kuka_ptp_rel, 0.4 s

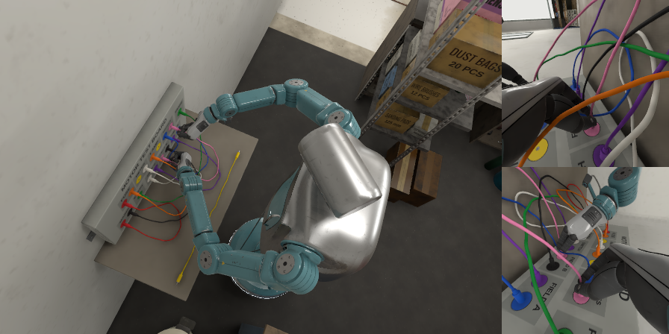R joints 49 43 -57 97 58 -33 -63, 580 -145 181, 79 0 -62, 0 100 0, 0, tips 15 38 125, 16 53 126, 6 43 71. L joints 44 8 -62 70 25 -27 -49, 581 -49 81, 79 0 -61, 0 100 0, 0, tips 16 -37 125, 16 -55 126, 7 -44 71. Torso joints 419. Base. Camera 225 421 1346, 3 -42 -91, -92 -37 14

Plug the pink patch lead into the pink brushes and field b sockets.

R: PTP_REL {A1 2.15, A2 -1.40, A3 -0.80, A4 -3.88, A5 3.67, A6 0.30, A7 -3.45}
R: SET_index({index_x 0.5, index_y -0.4, index_z 0.5})
R: SET_middle({middle_x 0.0, middle_y 0.1, middle_z -3.9})
L: PTP_REL {A1 3.00, A2 -0.77, A3 -1.94, A4 -4.80, A5 4.70, A6 2.60, A7 -2.04}
L: SET_thumb({thumb_x 0.3, thumb_y -1.2, thumb_z -0.5})
L: SET_index({index_x 0.1, index_y 1.0, index_z -0.3})
L: SET_middle({middle_x 0.0, middle_y -0.1, middle_z -2.7})
SET_base({forward -0.4, left 0.0, turn_left -0.01})
